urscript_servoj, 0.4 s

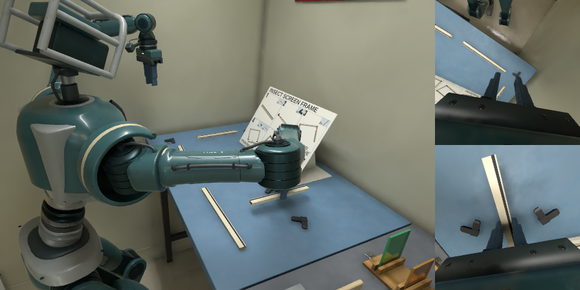R joints 102 54 -111 88 -83 79 -127, 504 -327 897, 0 -1 -100, 34 94 -1, 19. L joints 151 45 -121 100 132 -99 47, 386 229 1182, 1 0 -100, 0 100 0, 31. Torso joints 356. Base. Camera -167 -732 1436, 62 65 -44, 73 -68 1
servoj([1.7736, 0.9360, -1.9438, 1.5400, -1.4453, 1.3728, -2.2243]) # right
rq_move(210) # right
servoj([2.6285, 0.7793, -2.1114, 1.7436, 2.2970, -1.7256, 0.8206]) # left
rq_move(183) # left
set_torso([0.356])
set_base([0.000, 0.000, 0.0000])

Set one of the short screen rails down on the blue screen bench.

servoj([1.7703, 0.9124, -1.9381, 1.5380, -1.4423, 1.3750, -2.2036]) # right
rq_move(255) # right
servoj([2.6280, 0.7807, -2.1119, 1.7438, 2.2961, -1.7253, 0.8195]) # left
set_base([0.000, 0.000, 0.0002])
